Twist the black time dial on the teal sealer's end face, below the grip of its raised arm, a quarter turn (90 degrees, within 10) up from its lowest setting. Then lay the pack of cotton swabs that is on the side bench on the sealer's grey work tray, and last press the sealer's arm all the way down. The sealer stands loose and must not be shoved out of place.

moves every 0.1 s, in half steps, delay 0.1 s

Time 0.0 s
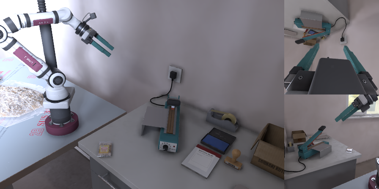C528 R465577504579562500504495600080

hold
R504506489507508505500
R512518473517522512500
R519530457527536522500
R523538446534546527500
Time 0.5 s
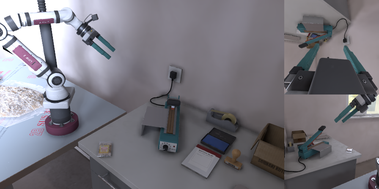C528 R467581499573568497518485597080

R527542440541554529500
R529546436544558529500
R529546434544560529500
R527546435542562530500
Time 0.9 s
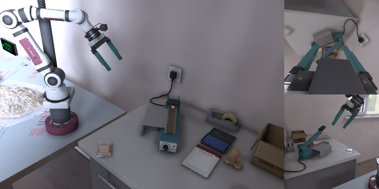C528 R473590486555583495558466574080

R527546438542564528500
R527546438542566528500
R528544439543568525500
R529542441541568526500
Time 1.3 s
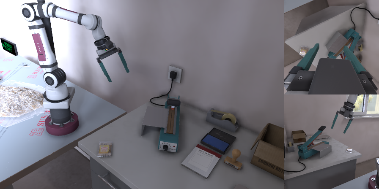C528 R478599474537593502589464527080

R529542441541570526500
R532542441543570525500
R531542442543570522500
R532542444542570523460
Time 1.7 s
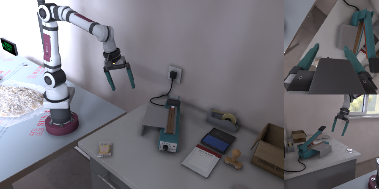C528 R484606463526595515595478478080

R534540443542570523460
R535540444543570522460
R536540446543570519472
R538538444543568519500
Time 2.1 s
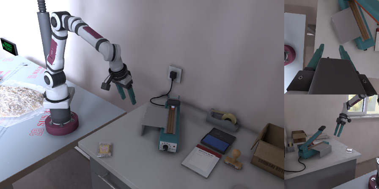C528 R490614451523591534573506432042

R538536444543568519500
R539536446546568519500
R539536446547566517500
R540536445548566515500
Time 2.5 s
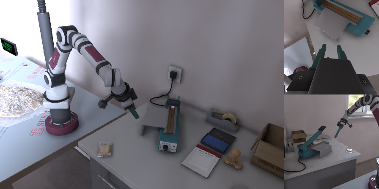C528 R499623437534579551526544414035

R540534445547564514500
R540534445548564513500
R542534444550562511500
R542532444550562511500
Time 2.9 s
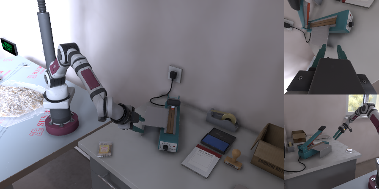C528 R506629427549566557490569429035

R542532444550560509500
R542532444551558506500
R542530444550556501500
R539528446547552501500
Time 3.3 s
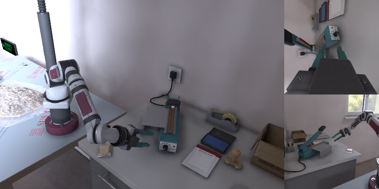C528 R514635414570548553464587468035

R533524451541546500500
R527520463533536499500
R520514477523524500500
hold
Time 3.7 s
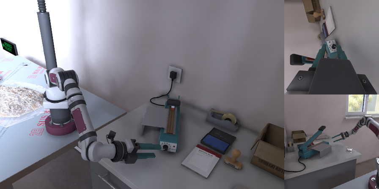C528 R520640404584534541460591506035

hold
hold
hold
hold
hold
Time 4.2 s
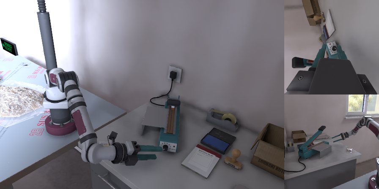C528 R520640404585534540460591507035

R501500502
hold
R501500502
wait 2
R510508515496510501500
R517516530493518501500
R522520544488524502500
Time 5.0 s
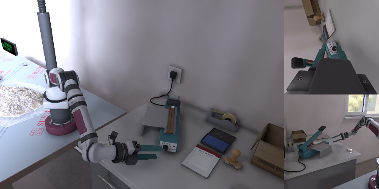C528 R522641406587535536460591507035

R523522545487526503500
R524522543488526502500
R520520535491522502500
R516514523494516502500
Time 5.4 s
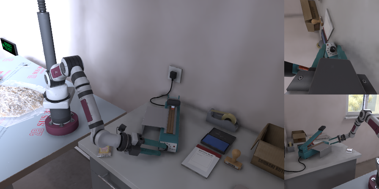C528 R527646415591538517461592507035

R511506514497510502465
R509502508498504501500
R505502506
hold
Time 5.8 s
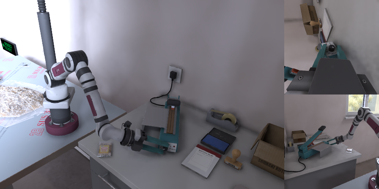C528 R529647417591539510460591507026

hold
hold
R504498502502498516500
R504496502505498532500
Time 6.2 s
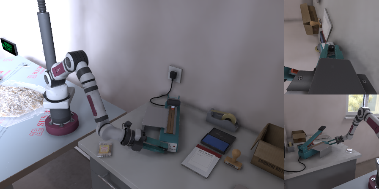C528 R529647418591540510459591508021

R506496501506500539500
R504498502506500536500
R504498502507500535500
R504498502507500535500
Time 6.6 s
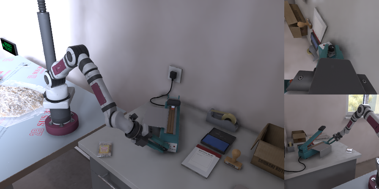C528 R529647417574567513432573512021

R504498502507500538500
R504500502507498538500
R504500502507500538500
R504502502506500536500
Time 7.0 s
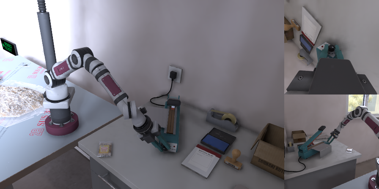C528 R529647417554582517416553514020

R502502503506500536500
R502504503507502535512
R502504503505502522500
hold
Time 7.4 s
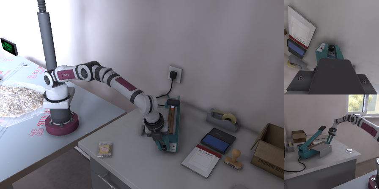C528 R529648418530593521405527516032

hold
R502500496499500496500
R500500497499500483500
R498500501496500470500
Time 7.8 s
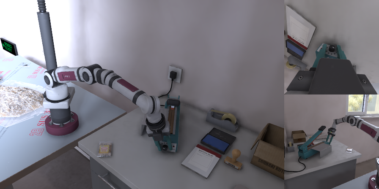C528 R529648418534592521406532516032

R498498501494502461500
R500498500493502459500
R499498498494500461500
R500500500494500461500
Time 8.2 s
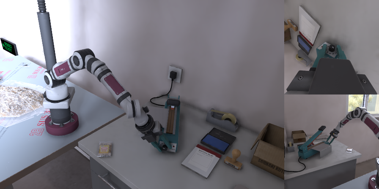C528 R529648418556581517417554514032

R500500500494500461500
R500500500494500461500
R502498499493500459500
R503498500493500459500
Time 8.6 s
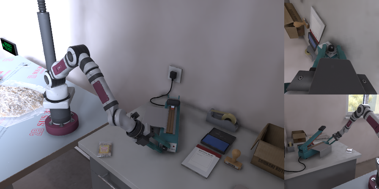C528 R529648418579560513438578511032

R502498499493500459500
R502498499493500462500
R502498496496500475500
R502498499
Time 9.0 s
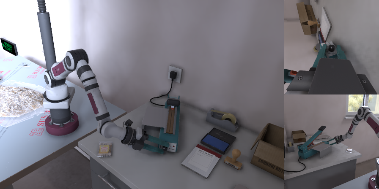C528 R529648418591540510459591507032

hold
R501500502500500500468
R500500500
hold
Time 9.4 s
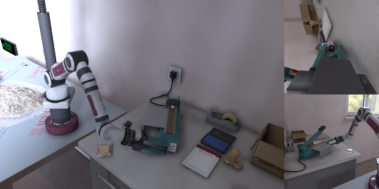C528 R529647418591540510460591507032

hold
hold
hold
R500498500500500503500
R503496500502500516500
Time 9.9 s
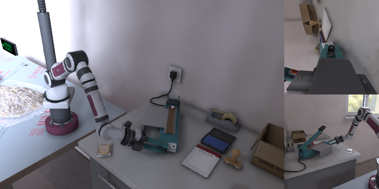C528 R529648418591541510459591507021

R503494500505500529500
R503496500506500536500
R503496500506500536500
R503496500506500536500
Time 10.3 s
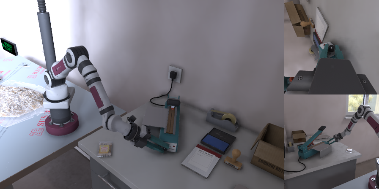C528 R529648418578562513437577511021

R503496500506500536500
R503496500506500536500
R503496500506500536500
R503498500507500538500
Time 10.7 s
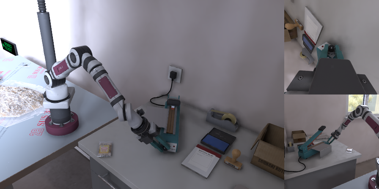C528 R529648418558580516418556514021

R503498500507500538500
R501498502507500538500
R501500502506500533500
R501500502503502520500
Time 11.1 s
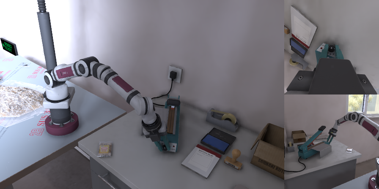C528 R529648418533592520406530516021

hold
hold
hold
R503500500502500499514
hold
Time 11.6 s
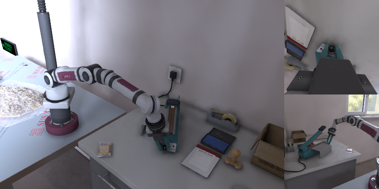C528 R528648418530593520405527516020

hold
hold
hold
R500500500
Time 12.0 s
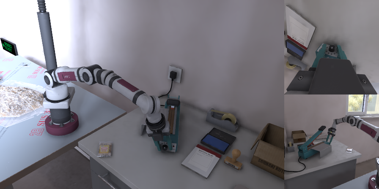C528 R529648418531593521405528516034

R498496494503500498500
R492488483508496491500
R480484475513494484500
R468486469517492479500
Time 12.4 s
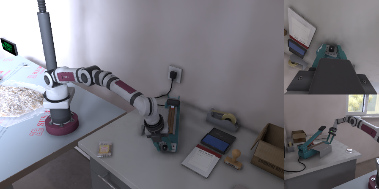C528 R527646415535590526407532516034

R461490467517490476500
R457494468520490477500
R456496471520490477500
R458494472518490478500
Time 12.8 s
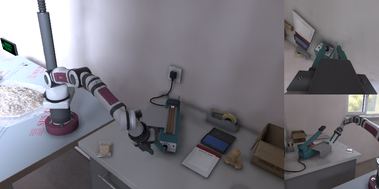C528 R518644408548578540412546515034

R468494479513492484500
R484498490507496492500
hold
hold
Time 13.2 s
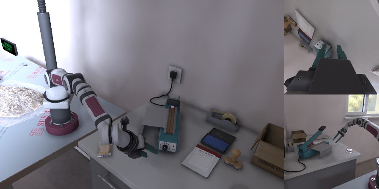C528 R514644406552572546416552514034

hold
hold
hold
R500502500
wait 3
R516504510492506503500
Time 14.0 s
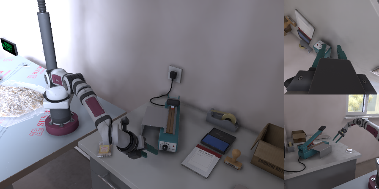C528 R514644406552572546416552514034

R533506525484510505500
R544506536477514506500
R548506538474516506500
R544508536475516504500
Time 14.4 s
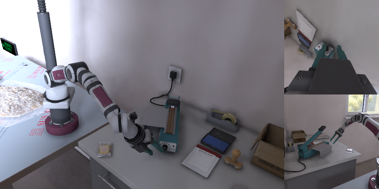C528 R522645412552579531415550515034

R536510533480512503500
R524510524487508503500
R515508516491506502465
R507506509
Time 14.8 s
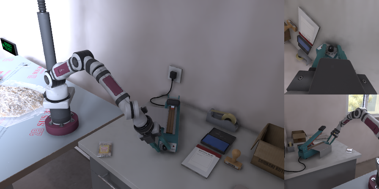C528 R528648417552583518415550515032

R504504505
R501502502498500501500
hold
hold
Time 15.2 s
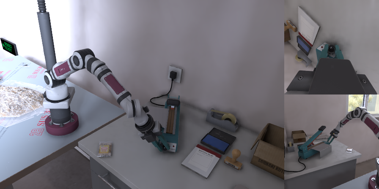C528 R529648418552584517415550515021

R500504500500498490500
R498504501498498481500
R498504501497500480500
R498504501496500483500
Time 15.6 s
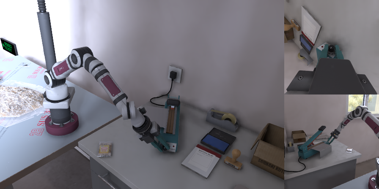C528 R529648418561578515421559514021

R498504501498500488500
hold
hold
hold
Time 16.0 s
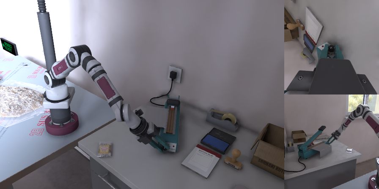C528 R529648418565574514424564514021

R498504501501500502514
hold
hold
hold
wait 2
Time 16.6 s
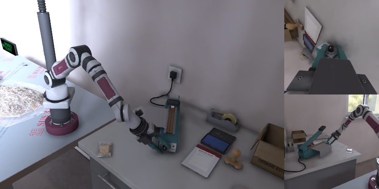C528 R528648418565575515424563514035

R497496492503496500500
R489490480510490500500
R484486467517486496500
R481482457523482494500
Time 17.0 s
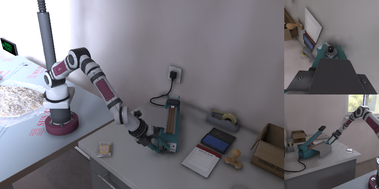C528 R527647414564573523424563513035

R480482452525480496500
R480486452525480496500
R484492464517484496500
R491496482510492497500
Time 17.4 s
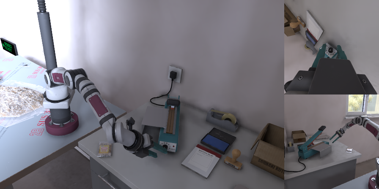C528 R522644405562566543423563513035

hold
hold
hold
R481500508488502507540
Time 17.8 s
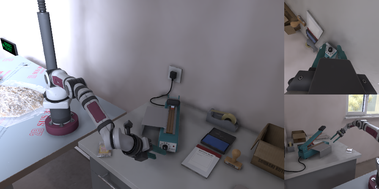C528 R522643404562565545424563514035

R457500516475504517540
R442496523468506521540
R439496526469506522533
R437496527467504523500
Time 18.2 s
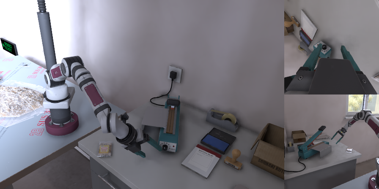C528 R512643409555579528417555506076

R437496524467504523500
R437496524467504523500
R439494523467504523500
R439494523467504523500
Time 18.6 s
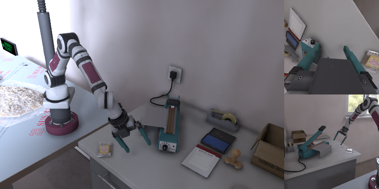C528 R499642414542591507409542497080

R436494523467504523500
R436494523469506525500
R436492523469506525500
R439492523467506523500
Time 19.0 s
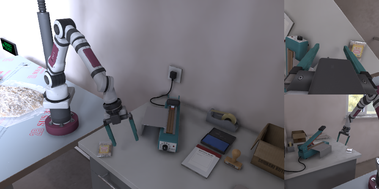C528 R488641418528595487404528494080

R439490523467506523500
R439490523469506522500
R438490521469506522500
R444490519471504521500
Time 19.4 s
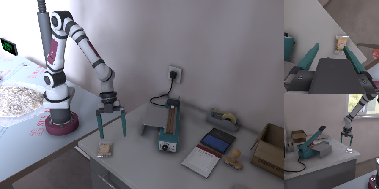C528 R473639424511592462401509493080

R454490516474504518500
R472494510483504511500
hold
hold
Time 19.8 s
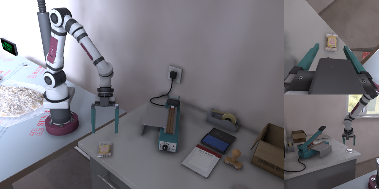C528 R467638426503587451400500495080

hold
R501524492501496502500
R502550483500492500500
R502562480500492500500
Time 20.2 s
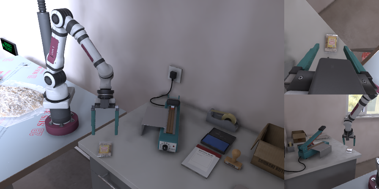C528 R467643425503587451400500492080

R502556483500492500500
R502544486
R501530492500496500472
R502516496
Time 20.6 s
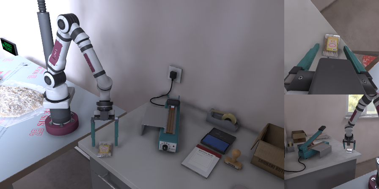C528 R467652422505587452401499488080

R500508500
R500502500
hold
hold
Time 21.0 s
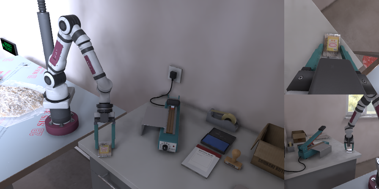C528 R467653422505587452401499488054

hold
R500500500502500499496
R495490497499494498500
R487470490499484498500
R492450496500474500500
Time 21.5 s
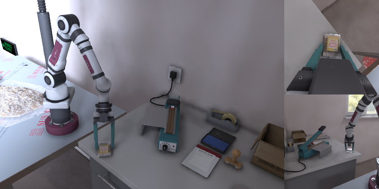C528 R466651421509587452402500483054

R512438511501468502500
R532438528500464500500
R547444539500462500500
R557456546500462500500
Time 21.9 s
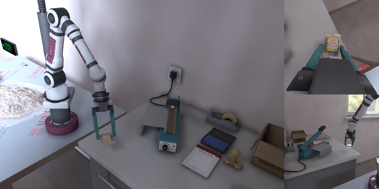C528 R471638425520587455409500459054

R563464550500460500500
R564468551500460500500
R565474553502462499500
R566478554502462499500
